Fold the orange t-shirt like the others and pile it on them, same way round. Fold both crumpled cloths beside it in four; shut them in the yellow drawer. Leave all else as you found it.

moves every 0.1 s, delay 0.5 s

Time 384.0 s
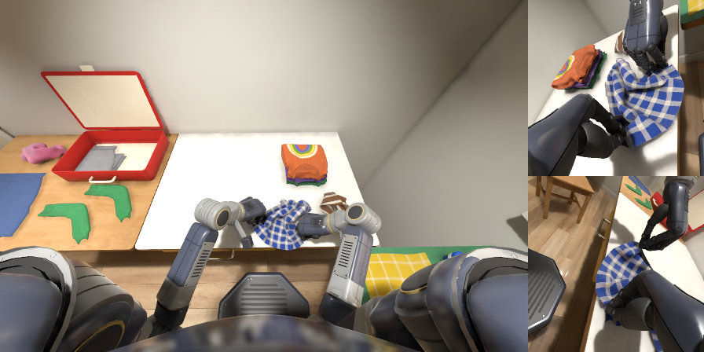C555 R535665298500600500403500524000t513550623i522549625m502549625r488547622l473549609e530630229 L490655309500600500423500436000t514457624i522451625m508449627r488453621l472451609e439633230 E500554

hold
R500498500 L500499500500499500500
R500496500500501500500 L500498500500498500500
R500494501 L499497501500498500500
R500492502500502500500 L498497501500498500500
R500492502 L498497501
R501492502500502500500 L498497500501498500500
R501491503501504501500 L497497500501497500500
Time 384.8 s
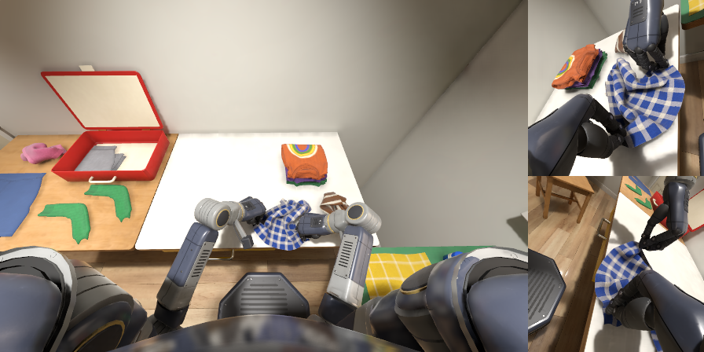C555 R535665298500600500403500524000t513552622i522547625m502549625r488547622l473549609e530630229 L490655309500600500424500435000t514457624i522451625m508449627r488453621l472451609e439633230 E500554

R501490504501507502500t502491503i499503501m502502501r500504500l500504500 L496496501501497499500
R501490506501508502500t501491502i500503501 L495495502501496499500
R502489508501508502500i500502501 L494495502501496499500
R503488509501508501500t500494500m500501500 L493495502502496499500
R504488510501508501500t500496500i500499500 L492495502502497499500
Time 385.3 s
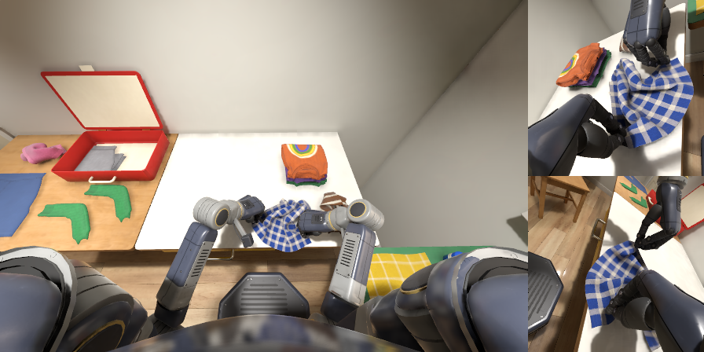C555 R535661300500600500404500528000t513552622i522547625m502549625r488547622l473549609e532631230 L489654310500600500426500433000t514457624i522451625m508449627r488453621l472451609e439633230 E500554

R504488511501508502500t499496501 L491494502501497499500
R504488511500507502500t499497500i501500500 L491494502501496499500
R502492507500505501500t499498500i501499500
L498499500
Rm499502501
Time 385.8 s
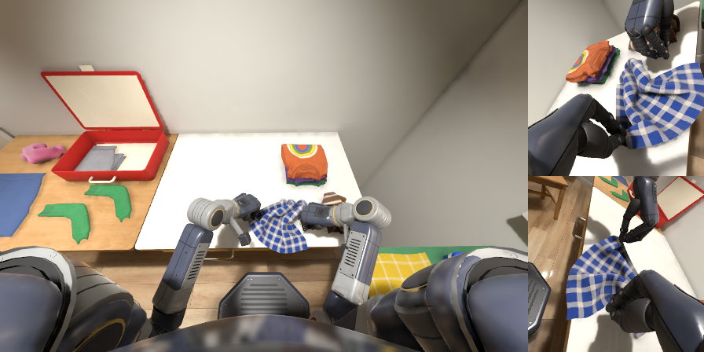C555 R536655304497600502409497542000t514548622i523551626m504549625r488550622l473552609e533631232 L486651312502600503431503428000t514457624i522451625m508449627r488453621l472451609e439633229 E500554

Ri500501500
hold
Rt499497500
Rt499497500i501502501
Rt498497500
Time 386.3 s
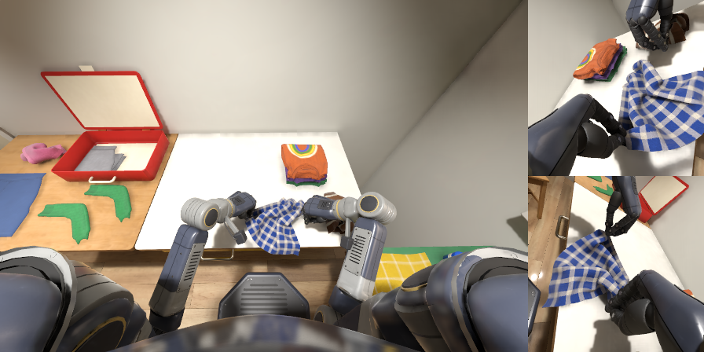C555 R537651308495600502413495550000t514547621i524550626m503549625r488550622l473552609e537633234 L483650313503600504433505426000t514457624i522451625m508449627r488453621l472451609e439632228 E500554

R499498499t498496500i501505501m499504501r500502500l500502500 L498500502
R498495500t498488501i502510502m499510502r500508500l499506500 L493501508500501499500
R498494501t498480502i502517503m498516503r500511501l499513500 L490502512
R497494501t500481502i502519502m499515502r499513500l500512500 L489502513500501500500
R497493500t501488501i501514500m500510500r500509500 L490501513
R497493500t502495501i499509500m500506500r500507500l501506500 L489502514500501500500
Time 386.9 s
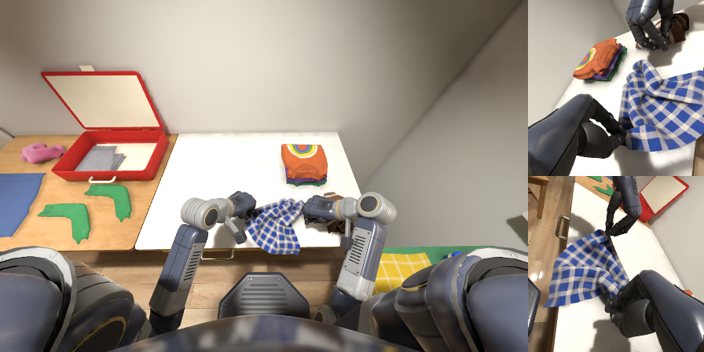C555 R537651308495600502413495550000t513546621i524549625m503549625r488550622l473553609e537633234 L483650313503600504433505426000t514457624i522451625m508449627r488453621l472451609e439632228 E500554

R497495500t502499501i497503499m502502499r501503500 L489502514
R497496500t501501501i498500499m502500499 L489502514501501500500
R497496500t501501501i498498498 L489501514
R497497500 L489501515500501500500
R497499500t501501500 L489502516500501500500
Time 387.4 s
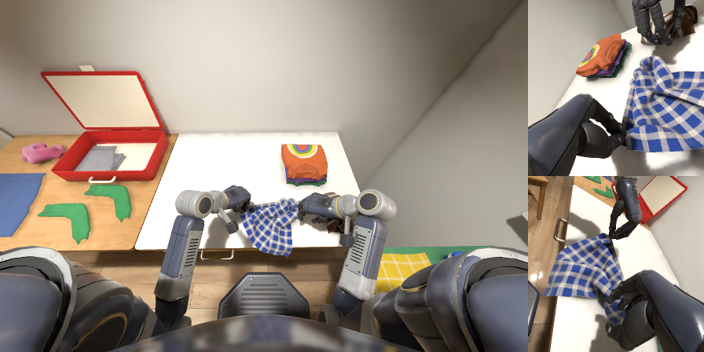C555 R536648309495600502413495550027t512525623i525567628m501567627r487565622l472566609e540633235 L478651320504600503432505427000t514457624i522451625m508449627r488453621l472451609e442633232 E500554

R497500500t501501500 L489502516
R497500500i499499499m501499499 L489501515
R497499500 L489501515
R497499500 L489501516
R497500500 L489501517
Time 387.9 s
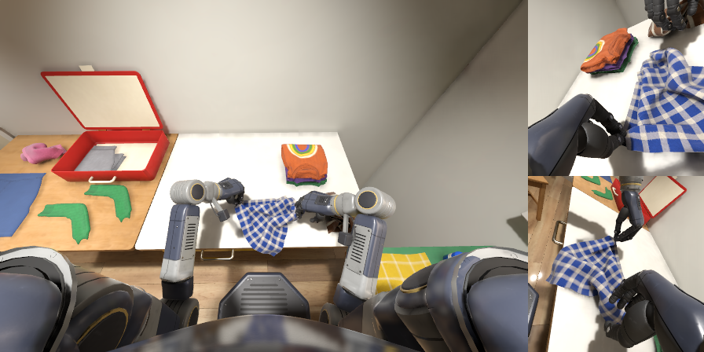C555 R534646309495600502413495550027t514526624i522568626m503568626r488567622l473569609e542633235 L472652329504600503430505429000t514457624i522451625m508449627r488453621l472451609e445634240 E500554

R497500500 L489501517
R497500500 L488502517
R498499500 L488502517
R498499500 L488501518
R497500500 L489500518
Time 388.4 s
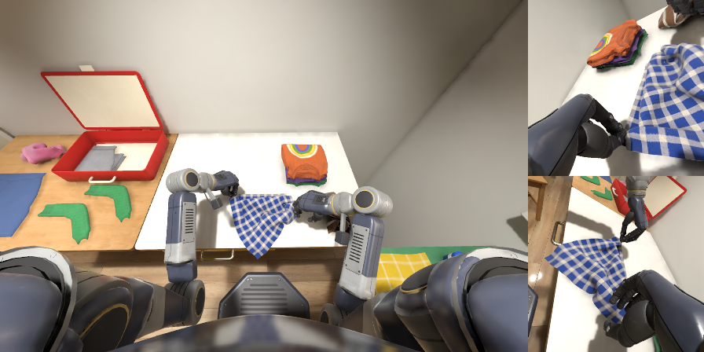C555 R532646310495600502413495550025t514526624i521566625m504567625r488567622l473569609e542633235 L465653338504600503430505429000t514457624i522451625m508449627r488453621l472451609e447634249 E500554

R497500500 L489501518
L491501514
hold
L499499500
hold
